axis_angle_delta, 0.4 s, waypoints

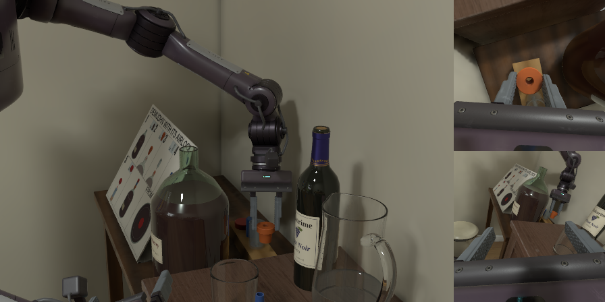R 364 -184 207, 7 100 -7, 91 -3 41, 110. L 576 258 111, 0 -34 -94, -100 -2 0, 39. Base. Camera 538 -971 697, -4 95 -32, 100 4 0

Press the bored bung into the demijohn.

right position: 0.1 0.0 0.0
left position: 0.0 -0.1 1.3; rotation: -0.70 -0.72 0.03 0.6; gripper: 2.9
base: 0.0 0.0 0.0
